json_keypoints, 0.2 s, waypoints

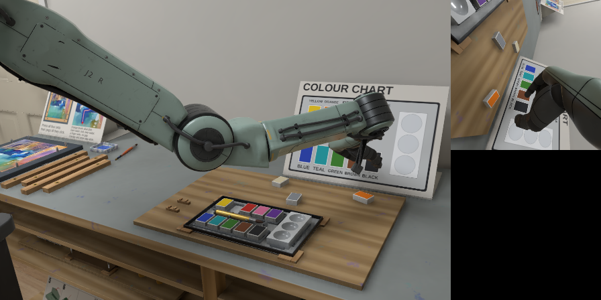R 604 -565 945, 55 -48 -68, 65 76 -1, 31, tips 19 22 148, 20 90 150, 8 52 89, -13 48 79. Camera -428 -471 1348, 91 23 -33, 21 -97 -8
{"arm": {"points": [537.9, -507.7, 1027.0, 587.5, -584.5, 945.2, 620.6, -545.9, 944.9], "thumb": [19.4, 21.5, 148.3], "index": [19.5, 90.4, 149.8], "middle": [8.0, 52.5, 89.4], "ring": [-13.2, 48.5, 79.3]}}

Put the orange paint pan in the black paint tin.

{"arm": {"points": [538.1, -507.2, 1005.3, 587.6, -584.0, 923.5, 620.7, -545.4, 923.2], "thumb": [19.6, 21.5, 148.4], "index": [19.5, 90.2, 149.8], "middle": [7.9, 52.8, 89.0], "ring": [-13.2, 48.4, 78.6]}}
